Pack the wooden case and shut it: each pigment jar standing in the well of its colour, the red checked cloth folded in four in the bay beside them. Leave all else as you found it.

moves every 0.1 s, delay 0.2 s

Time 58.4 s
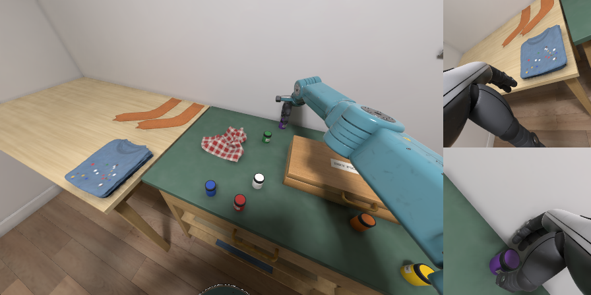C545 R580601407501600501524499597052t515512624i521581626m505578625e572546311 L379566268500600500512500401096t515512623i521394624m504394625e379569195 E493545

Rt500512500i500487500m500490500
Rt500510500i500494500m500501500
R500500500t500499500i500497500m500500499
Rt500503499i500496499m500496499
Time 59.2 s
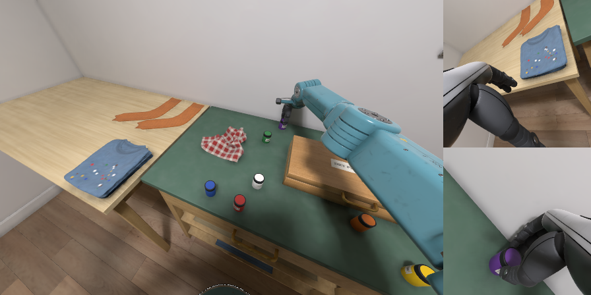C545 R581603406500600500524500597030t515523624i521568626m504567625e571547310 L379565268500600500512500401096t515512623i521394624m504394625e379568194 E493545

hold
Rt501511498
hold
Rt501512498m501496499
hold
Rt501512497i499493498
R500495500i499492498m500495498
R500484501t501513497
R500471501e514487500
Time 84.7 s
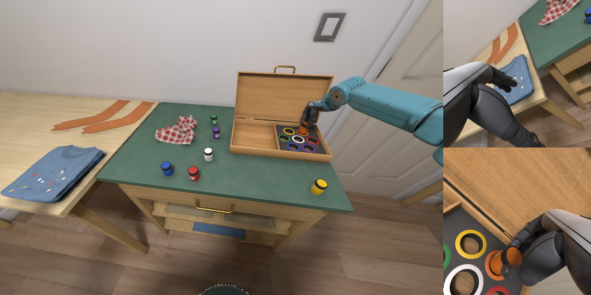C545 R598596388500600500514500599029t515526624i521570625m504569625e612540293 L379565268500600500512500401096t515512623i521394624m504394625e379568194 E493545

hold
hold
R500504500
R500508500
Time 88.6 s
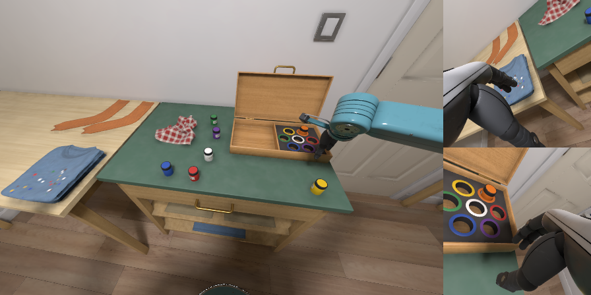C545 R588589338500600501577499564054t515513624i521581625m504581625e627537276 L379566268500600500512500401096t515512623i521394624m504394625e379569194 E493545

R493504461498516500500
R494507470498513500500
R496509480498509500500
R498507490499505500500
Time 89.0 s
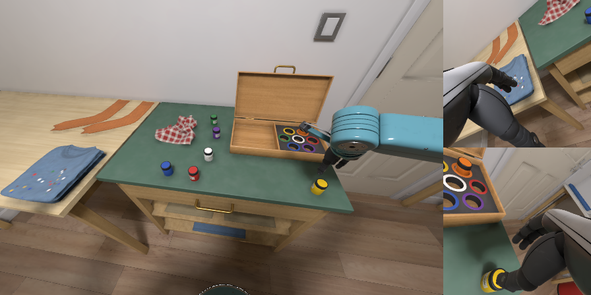C545 R585590321500600501590499543054t515513624i521581625m504581625e627537276 L379565268500600500512500401096t515512623i521394624m504394625e379568194 E493545

hold
hold
R500500500
R500501500
R500506500
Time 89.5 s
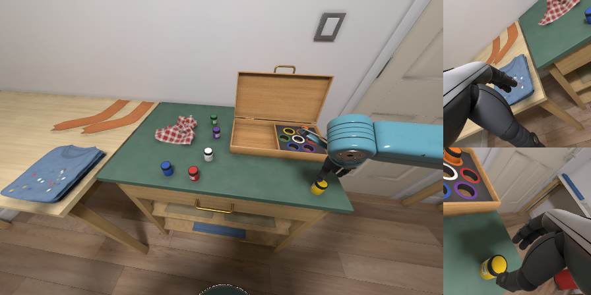C545 R584592317500600501593500537054t515513624i521581625m504581625e626538277 L379565268500600500512500401096t515512623i521394624m504394625e379568194 E493545

R500512499
R499518499
R499521500
R499519500
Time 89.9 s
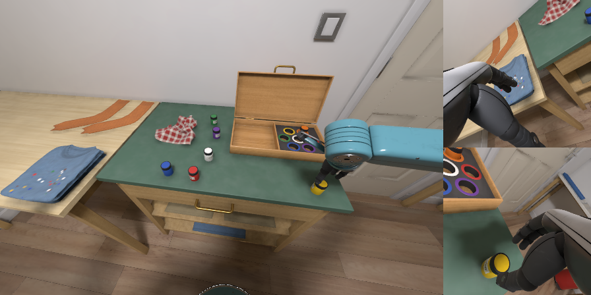C545 R584596317500600500593500537054t515513624i521581625m504581625e626539277 L379565268500600500512500401096t515512623i521394624m504394625e379568194 E493545

R499515499
R500508500
R500503500
hold
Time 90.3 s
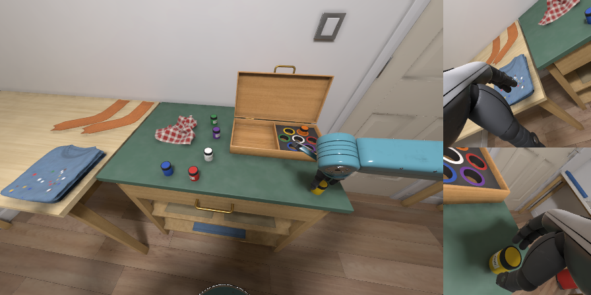C545 R584603316500600500593500537054t515513624i521581625m504581625e625542278 L379565268500600500512500401096t515512623i521394624m504394625e379568194 E493545

R500500500t500504500i500497500m500498500
Rt500510500i500492500m500492500
Rt500513500i500488500m500488500
Rt500511500i500488500m500488500
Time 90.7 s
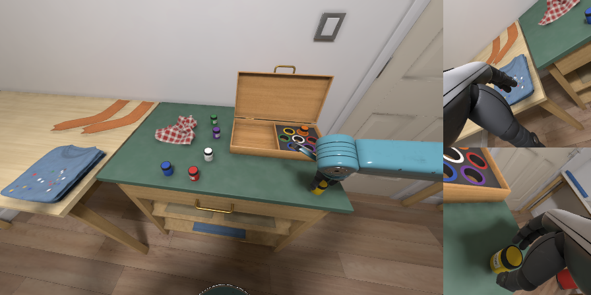C545 R584603317500600500593500537050t515514624i521580625m504580625e625542278 L379565268500600500512500401096t515512623i521394624m504394625e379568194 E493545

Rt501500500i500499500m501500500
Rt501503499i500498499m500501500
Rt501509498i499495498m500500499
Rt501512497i499492498m500497499
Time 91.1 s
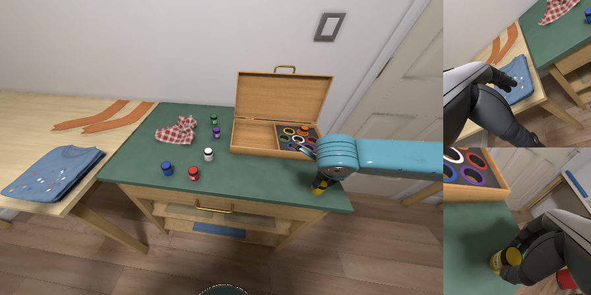C545 R584603317500600500593500537033t515523625i521571626m504571625e625542278 L379565268500600500512500401096t515512623i521394624m504394625e379568194 E493545

Rt500508498i500494499
Rt500506499m500497500
Ri500493499
hold
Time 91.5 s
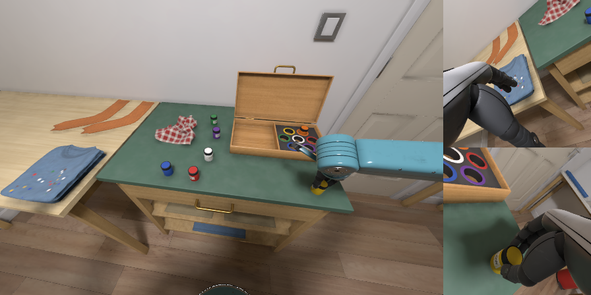C545 R584603317500600500593500537030t515525624i521571625m504570625e625542278 L379565268500600500512500401096t515512623i521394624m504394625e379568194 E493545

Rt501508499
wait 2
R500489500
R500477500
R500467501500499500500
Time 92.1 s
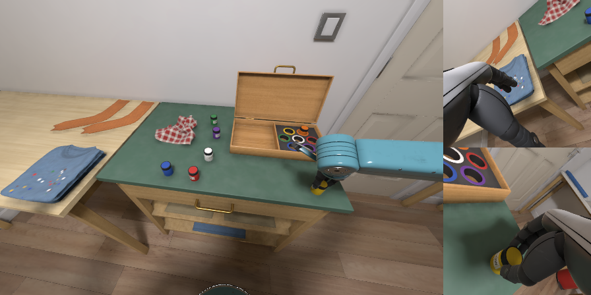C545 R584603317500600500593500537030t515525624i522570625m504569625e625542278 L379565268500600500512500401096t515512623i521394624m504394625e379568194 E493545

R500464504499498500500t501509498i499493499e502484498
R500469513500495500500t501511498m500497499
R499478524500491500500t501512497i499491498
R499488534500486500500t501513497m500496499
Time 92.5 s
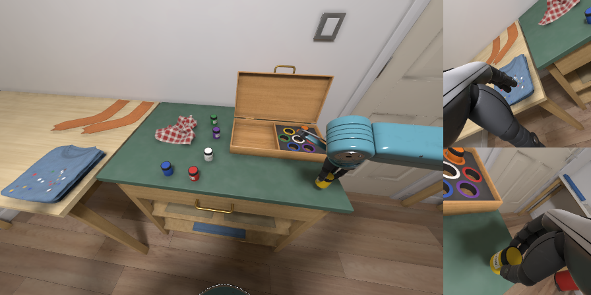C545 R584591317500600500592500539030t515525624i521570625m504569625e626538277 L379565268500600500512500401096t515512623i521394624m504394625e379568194 E493545

R499495542500483500500t501512497
R499499545500481500500
R499500546501481500500
R499500546501481500500e494497508
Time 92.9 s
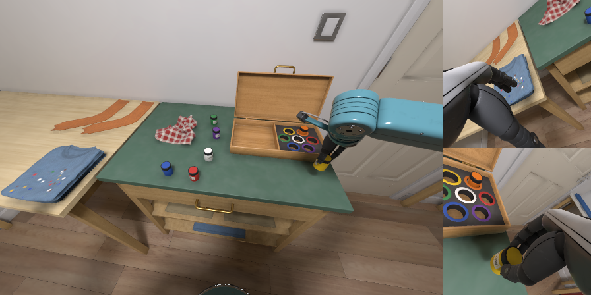C545 R584585331500600499584500555029t515525624i521570625m504569625e625535279 L379566268500600500512500401096t515512623i521394624m504394625e379568194 E493545

R499501546501481500500e493496509
R499500547501481500500
R499500547501481500500
R499500546501480500500
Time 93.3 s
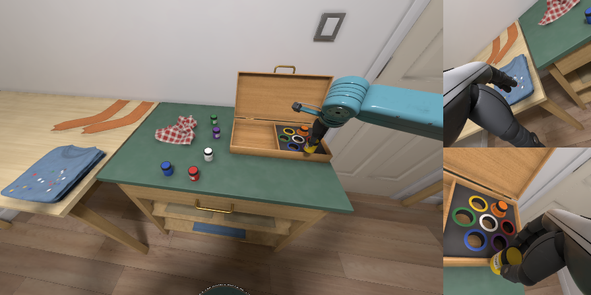C545 R583585350500600499565501576029t515525624i521569625m504569625e622534283 L379565268500600500512500401096t515512623i521394624m504394625e379568194 E493545

R499501546501480500500
R499501546501481501500
R498501545501482501500e481500517
R499504540502484500500
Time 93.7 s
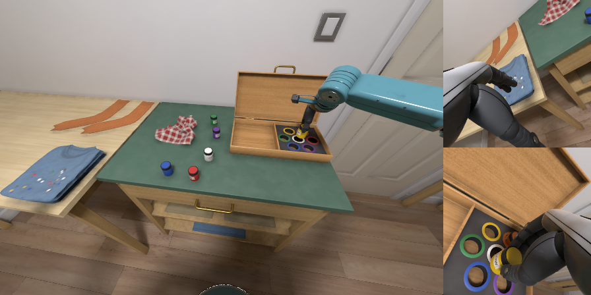C545 R583585370500600499541501591029t515525624i521569625m504569625e617535289 L379565268500600500512500401096t515512623i521394624m504394625e379568194 E493545

R499508533502486500500
R499516522501491500500
R500520511501496500500
R500521504
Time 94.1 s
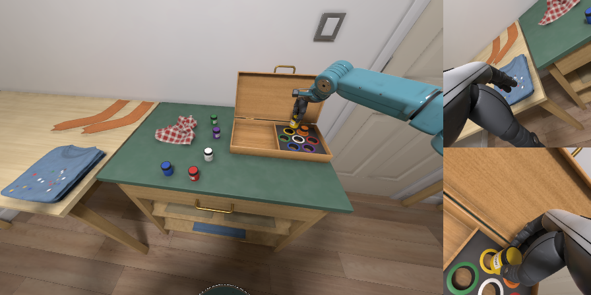C545 R583586387500600499518501598029t515525624i521569625m504569625e608536296 L379565268500600500512500401096t515512623i521394624m504394625e379568194 E493545

R500516501500499500500
R500509500
hold
R500501500
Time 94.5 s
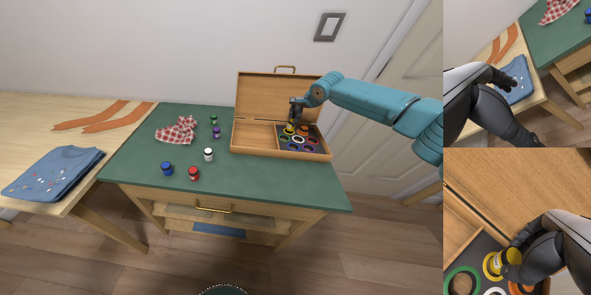C545 R582594390500600500514500599029t515525624i521569625m504569625e606540298 L379565268500600500512500401096t515512623i521394624m504394625e379568194 E493545

hold
hold
R500503500
R500507500
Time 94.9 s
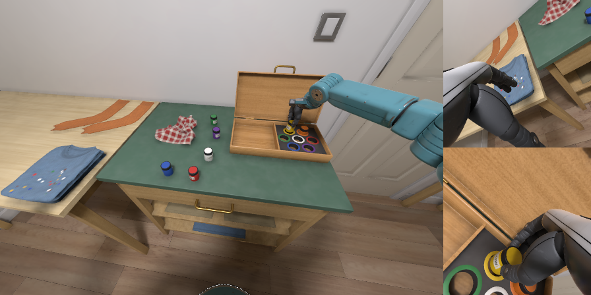C545 R583595390500600500514500599029t515525624i521569625m504569625e606540298 L379565268500600500512500401096t515512623i521394624m504394625e379568194 E493545

R500511500
R500512500
R500511500
R500509500
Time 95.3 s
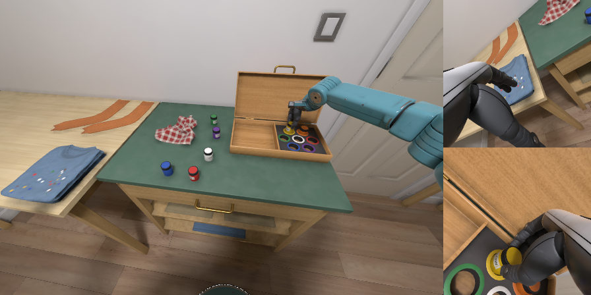C545 R583598390500600500514500599029t515525624i521569625m504569625e605542298 L379565268500600500512500401096t515512623i521394624m504394625e379568194 E493545

R500505500
hold
hold
Rt500506499i500496499m500498499
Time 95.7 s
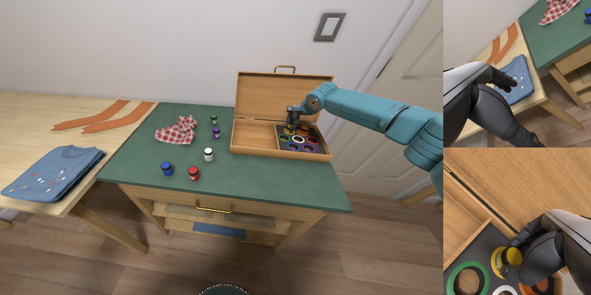C545 R582601390500600500514500599029t515525624i521569625m504569625e605543298 L379565268500600500512500401096t515512623i521394624m504394625e379568194 E493545

Rt500501500i500500501m500500501
Rt500499500i500501500m500501500
Rt500499500i500502500m500502500
R501502500t500498500m500503500
Rt500497500i500503500m500503500
R500500500t500494500i500505500m500505500
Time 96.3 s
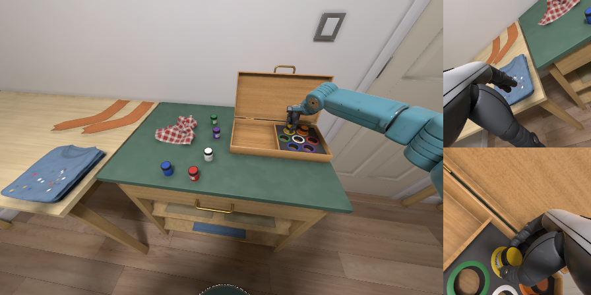C545 R583601390500600500514500599033t515523624i521571626m503571625e605543298 L379565268500600500512500401096t515512623i521394624m504394625e379568194 E493545

Rt500495500i500504500
hold
Rm501501500
hold
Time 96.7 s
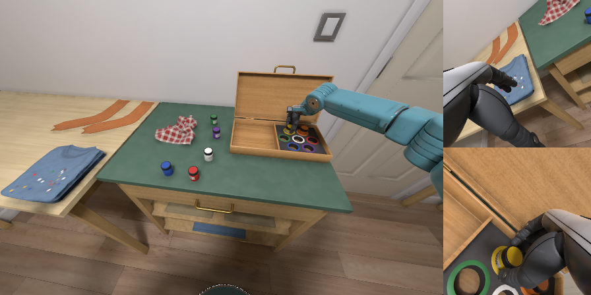C545 R583602390500600500514500599043t515518624i521576626m503576625e605544298 L379565268500600500512500401096t515512623i521394624m504394625e379568194 E493545

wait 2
R500490500
R499479500e502488499
R492474500
R482475499500499500500t500498500i500502500m500503500
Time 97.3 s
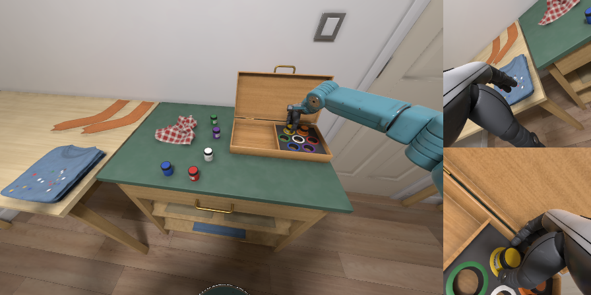C545 R583599390500600500514500599044t515517624i521576626m504576625e605543298 L379565268500600500512500401096t515512623i521394624m504394625e379568194 E493545

R468482499500498500500t500495500i500505500m500505500
R457490499500498500500
R450497499500497500500
R448499498500497500500e476496513
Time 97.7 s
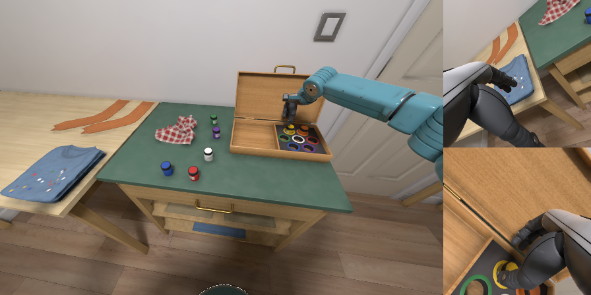C545 R573590390500600500512500599050t515514624i521579626m504580625e604538299 L379565268500600500512500401096t515512623i521394624m504394625e379568195 E493545

R447500498500497500500e473496513
R446500498500497500500e470498513
R446500498500497500500e468500512
R447500499500497500500e465500511
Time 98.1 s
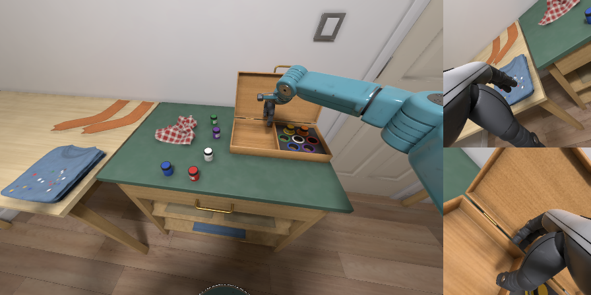C545 R550589389500600500508500600054t515512624i521581626m504581625e593537305 L379565268500600500512500401096t515512623i521394624m504394625e379568195 E493545

R447500499500497500500e463500509
R446500498500496500500e461500508
R446500498500496500500e458501506
R447499498500497500500e457501502
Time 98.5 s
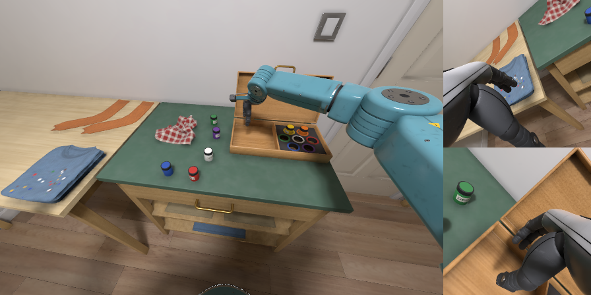C545 R527589389500600500503500600054t515512624i521581626m504581625e578537310 L379565268500600500512500401096t515512623i521394624m504394625e379568194 E493545

R450501498500497500500e454502501
R453503499
R464506499501498500500
R476508499
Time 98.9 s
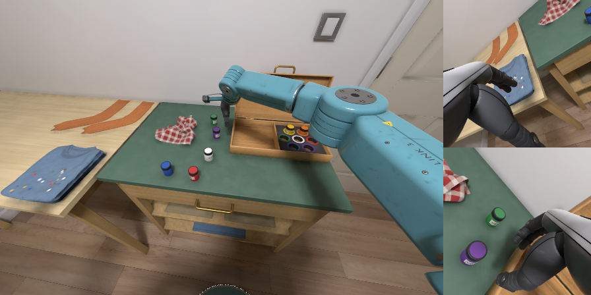C545 R505590388501600499498501600054t515512624i521581626m504581625e559537311 L379565268500600500512500401096t515512623i521394624m504394625e379568195 E493545

R489506500
R496502500
hold
hold
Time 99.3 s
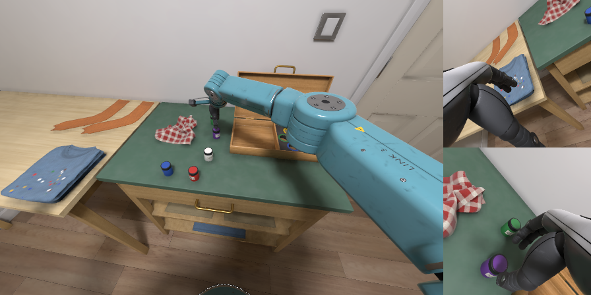C545 R496592388501600500497500600054t515512624i521581626m504581625e548540310 L379565268500600500512500401096t515512623i521394624m504394625e379568194 E493545

R501506501
R500513501
R500519500
R500521500
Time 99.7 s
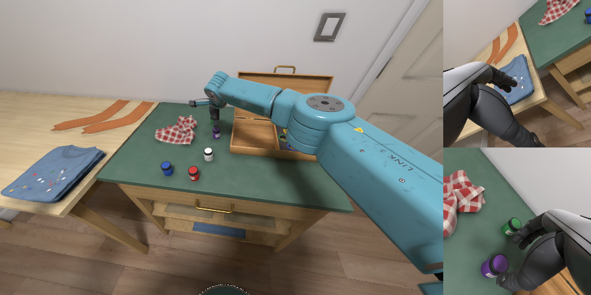C545 R496594388500600500497500600054t515512624i521581626m504581625e548540310 L379565268500600500512500401096t515512623i521394624m504394625e379568195 E493545

R501519500
R500515500
R500508500
R500503500
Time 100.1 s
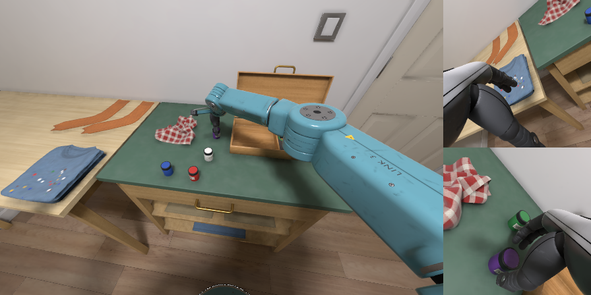C545 R497602388500600500497500600054t515512624i521581626m504581625e547545309 L379565268500600500512500401096t515512623i521394624m504394625e379568194 E493545

hold
Rt500504500i500497500m500497500
Rt500510500i500492500m500491500
Rt500513500i500488500m500488500
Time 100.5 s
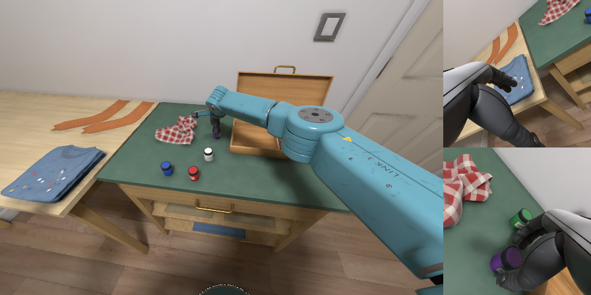C545 R496603388500600500497500600054t515513624i521581626m504581625e546546309 L379565268500600500512500401096t515512623i521394624m504394625e379568194 E493545

Rt500512500i500487500m500488500
Rt501500500i500498500m500499500
Rt501504499i500497499m500499499
Rt501510498i500494498m500498499
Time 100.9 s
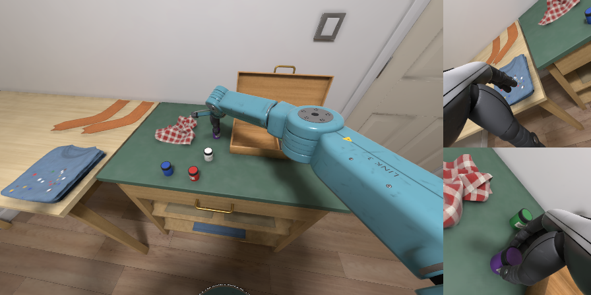C545 R496603388500600500497500600031t515524625i521569626m504569626e546546309 L379565268500600500512500401096t515512623i521394624m504394625e379568194 E493545

Rt501513497i500492498m500496499
hold
R500500500t501513497i499490498m500495499
hold
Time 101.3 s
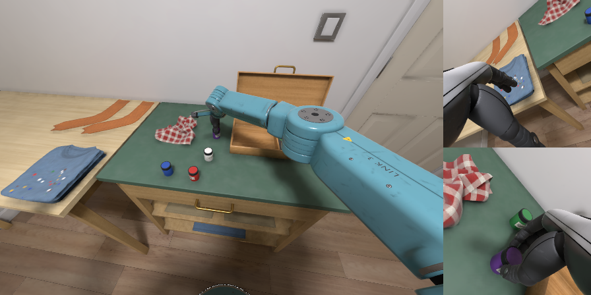C545 R496603388500600500497500600029t515525624i521569625m504569625e546546309 L379565268500600500512500401096t515512623i521394624m504394625e379568194 E493545

hold
R500489500
R500477500
R502466500
R505463498e512478503
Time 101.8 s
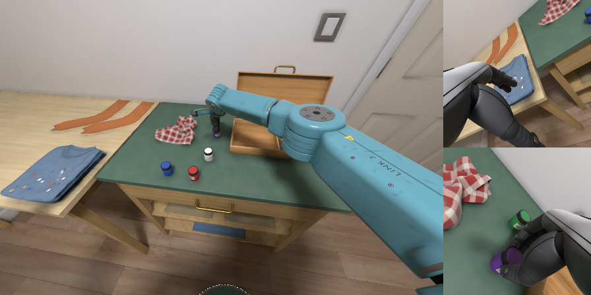C545 R497600388500600500497500600029t515525624i521569626m504569625e547545309 L379565268500600500512500401096t515512623i521394624m504394625e379568194 E493545

R516468496e525479504
R527478493500501500500e538484504
R540488490499502501500e550490502
R549496487499503500500e557495498
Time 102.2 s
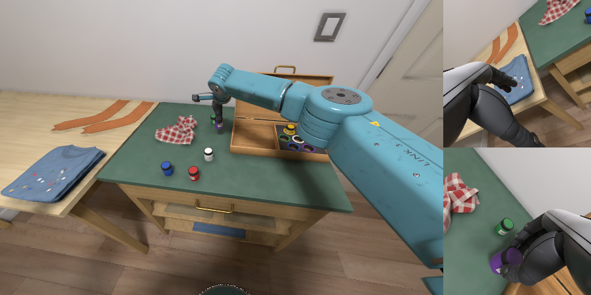C545 R501587387500600501497499600029t515525624i521569626m504569625e553537311 L379565268500600500512500401096t515512623i521394624m504394625e379568194 E493545

R553499486500503500500e558496494
R554500485499503500500e556498489
R554500486499503500500e551499486
R554500486499503500500e548499483
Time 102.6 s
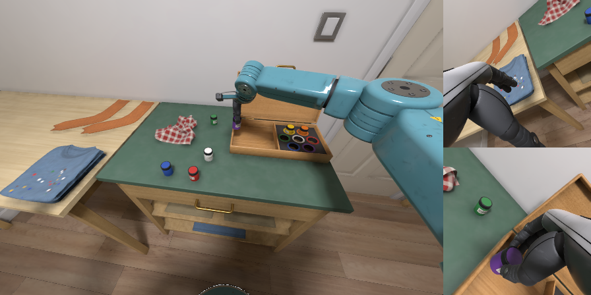C545 R521584381500600501501499600029t515525624i521569626m504569625e576534310 L379565268500600500512500401096t515512623i521394624m504394625e379568194 E493545

R554501486499503500500t500512497i500491498m500495498e546500480
R554501486e543500478
R553500486499502500500
R553499486500503500500
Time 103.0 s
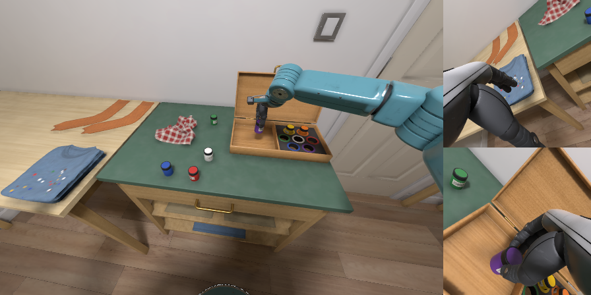C545 R545585375500600500505500600029t515525624i521569626m504568625e597534303 L379566268500600500512500401096t515512623i521394624m504394625e379569194 E493545

R553500486500503500500
R554500486499503500500
R553500486499503500500
R552500486500503500500e527500468
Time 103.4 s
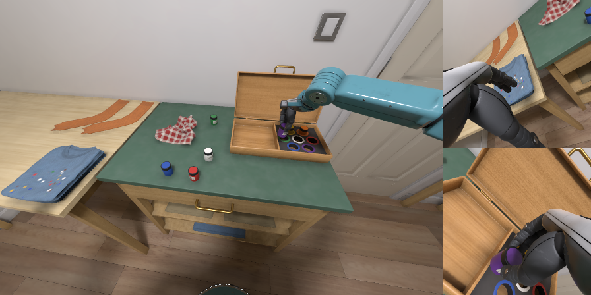C545 R567585369500600501509500600029t515524624i521568626m504568625e614535291 L379566268500600500512500401096t515512623i521394624m504394625e379569194 E493545

R547504488500503499500e522500471
R538507490
R525515493499501500500
R513519497
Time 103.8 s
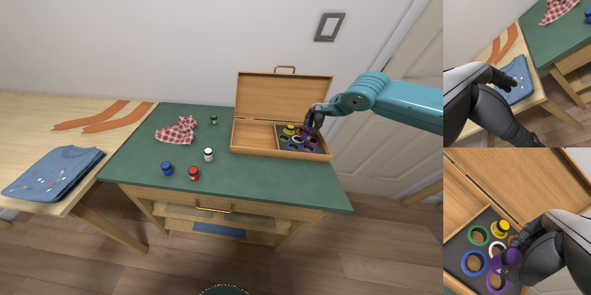C545 R588586363500600501513499599029t515524624i521568626m504568625e625536278 L379565268500600500512500401096t515512623i521394624m504394625e379569194 E493545

R505519499
R501516500
R500509500
hold
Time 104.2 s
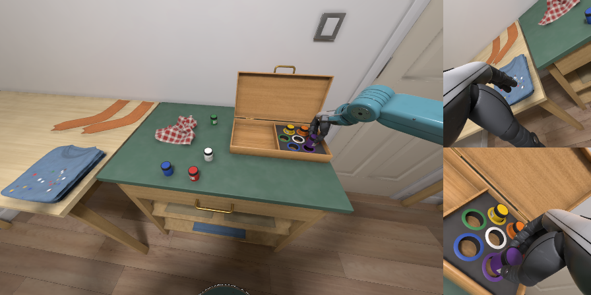C545 R594593362500600500514500599029t514524624i521568626m504568625e628538274 L379565268500600500512500401096t515512623i521394624m504394625e379568194 E493545

hold
R500503500
R500507500
R500511500
R500513500
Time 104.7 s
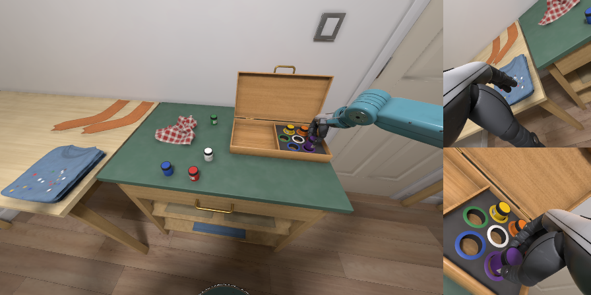C545 R594595362500600500514500599029t514524624i521568626m504568625e628539275 L379565268500600500512500401096t515512623i521394624m504394625e379568194 E493545

R500512500
R500509500
R500505500
hold
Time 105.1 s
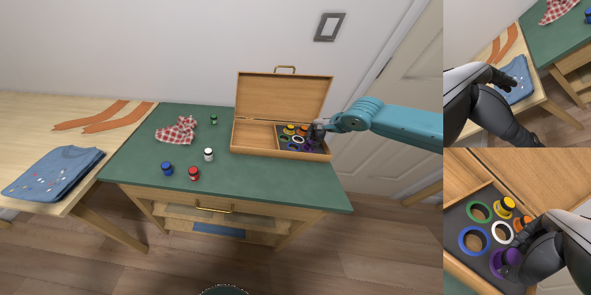C545 R594600362500600500514500599029t514524624i521568626m504568625e627540275 L379565268500600500512500401096t515512623i521394624m504394625e379568194 E493545

hold
Rt500507499i500496499m500498499
Rt501500500i500499500m500499500
Rt500499500i500501500m500501500
Rt500499500i500502500m500502500
R500501500t500498500i500503500m500503500
Rt500497500i500503500m500503500
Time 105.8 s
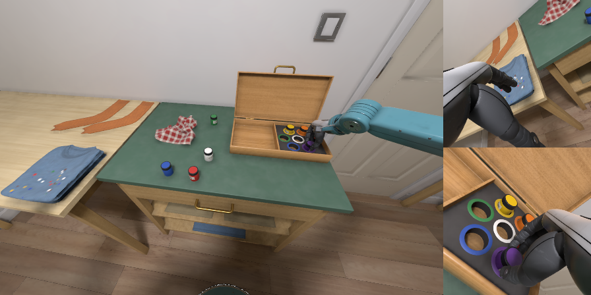C545 R594601362500600500514500599032t514522624i522569626m504569625e627541275 L379566268500600500512500401096t515512623i521394624m504394625e379568194 E493545

Rt500494500i500506500m500506500
Rt500496500
Rt501498500
hold
